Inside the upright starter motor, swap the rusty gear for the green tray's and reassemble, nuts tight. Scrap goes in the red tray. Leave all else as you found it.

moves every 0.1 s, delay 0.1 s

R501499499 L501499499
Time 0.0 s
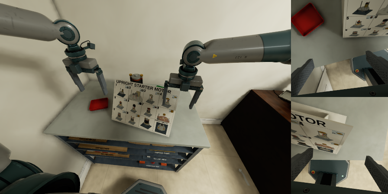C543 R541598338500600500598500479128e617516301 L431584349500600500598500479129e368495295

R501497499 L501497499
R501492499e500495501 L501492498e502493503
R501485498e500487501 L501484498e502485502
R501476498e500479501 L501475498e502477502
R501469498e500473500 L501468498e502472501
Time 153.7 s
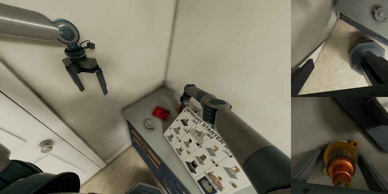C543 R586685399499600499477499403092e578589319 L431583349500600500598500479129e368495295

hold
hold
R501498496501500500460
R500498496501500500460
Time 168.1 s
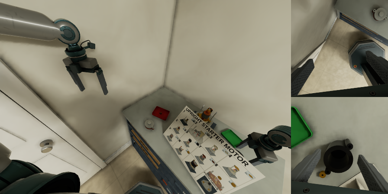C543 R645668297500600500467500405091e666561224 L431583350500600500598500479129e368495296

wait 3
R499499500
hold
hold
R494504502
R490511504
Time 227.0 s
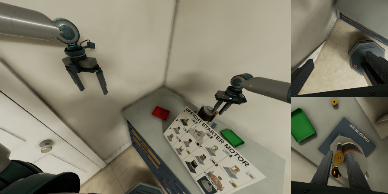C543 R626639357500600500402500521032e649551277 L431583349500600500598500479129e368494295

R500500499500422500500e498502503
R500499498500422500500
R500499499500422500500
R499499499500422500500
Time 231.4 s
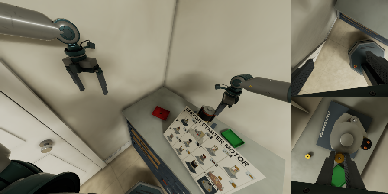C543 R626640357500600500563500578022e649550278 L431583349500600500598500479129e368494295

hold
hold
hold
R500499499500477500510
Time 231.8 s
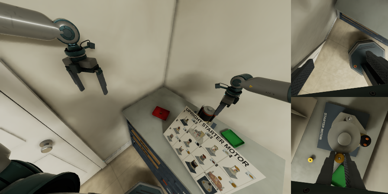C543 R626640357500600500569500573022e649550278 L431583349500600500598500479129e368494295

R500499499500454500500
R500499499500434500500e498502503
R500499499500426500500
R500499499500423500500
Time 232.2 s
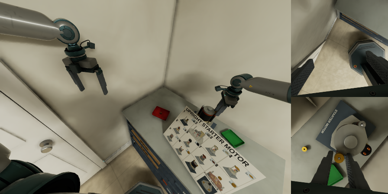C543 R626640357500600500530500595032e649551278 L431583349500600500598500479129e368494295

R500499499500422500500
R500499498500422500500e499502501
R500499498501422500500
R499499499501422500500
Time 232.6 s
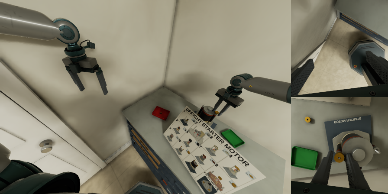C543 R626639357500600499450501586032e649551278 L431583349500600500598500479129e368494295

R499499499500422500500
R500499499500422500500
R500499499500422500500e498501503
R500499499500422500500
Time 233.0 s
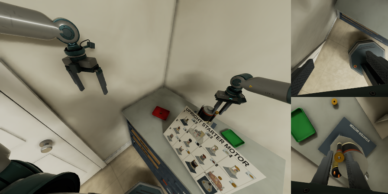C543 R626639358500600500402500521032e649552277 L431583349500600500598500479129e368494295

R500499499500422500500
R499499498500422500500
R500499498500422500500
R500499498500422500500e499503502
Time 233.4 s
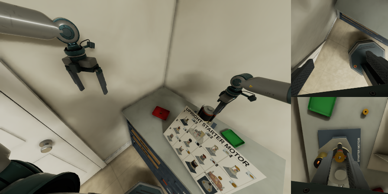C543 R626639357500600500419500442032e649552277 L431583349500600500598500479129e368494295

R500499499500422500500
R500499499500422500500
R500500499500422500500e497500503
R500499499500422500500
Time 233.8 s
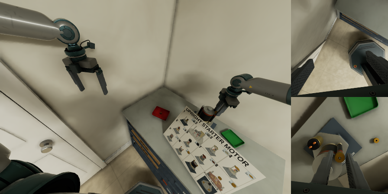C543 R626640358500600500489500401032e649554277 L431583349500600500598500479129e368494295

R500499499500422500500
R500499499500422500500
R500499498500422500500
R500499498500421500500
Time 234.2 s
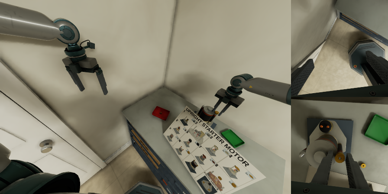C543 R626640358500600500566500425032e649554277 L431583349500600500598500479129e368494295

R500499499500425500500e499502503
R499499499500445500500
R499499499500471500468
R499499499500509500500
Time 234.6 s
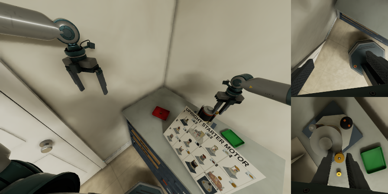C543 R626640357500600500599500488029e649554277 L431583349500600500598500479129e368494295

R500499499500541500500
R500499499500563500500e498499504
R500499499500573500500
R499499499500577500500
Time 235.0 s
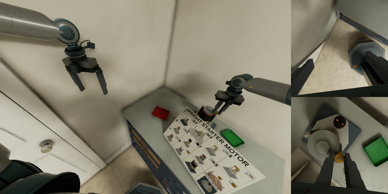C543 R626640357500600500587500451023e649555277 L431583349500600500598500479129e368494295

R499499499500578500500
R499499499500578500500e497498504 Le502500502
R499499499500578500500
R499499499500578500500
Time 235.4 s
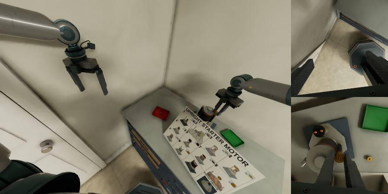C543 R626640357500600500523500403023e649554277 L431584349500600500598500479129e368494295

R499499499500578500500
R499499499500578500500e497498504
R499499499500578500500
R499499499500578500500
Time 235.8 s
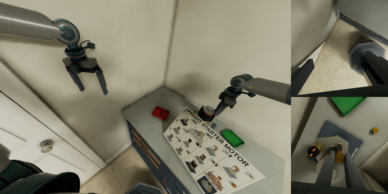C543 R626640357500600500444500417023e649553277 L431583349500600500598500479129e368494295

R499499500500578500500
R499499500500578501500
R499499500500578501500e497499505
R499499500500578501500
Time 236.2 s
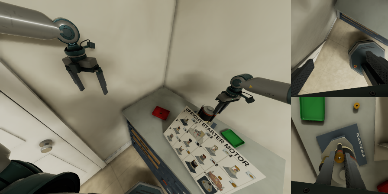C543 R626639357500600500401500486023e649552277 L431583349500600500598500479129e368494295

R499499500500578500500
R500499500500579500500
R500499500500575500500e498497502
R500499500500558500500
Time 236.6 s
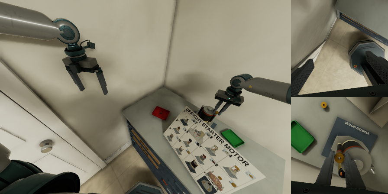C543 R626640357500600500423500564023e649552278 L431583350500600500598500479129e368494295

R500499500500540500500
R500499500500536500500
R500499500500541500500
R500499500500549500500
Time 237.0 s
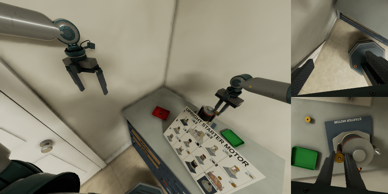C543 R626640357500600500463500593023e649552278 L431583350500600500598500479129e368494295

R500499500500554500500
R500499499500555500500e498496502
R500499499500553500500
R500499499500539500500
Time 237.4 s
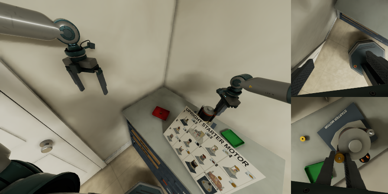C543 R626640358500600500518500598023e649551278 L431583349500600500598500479129e368494295

R500499499500524500500
hold
hold
hold
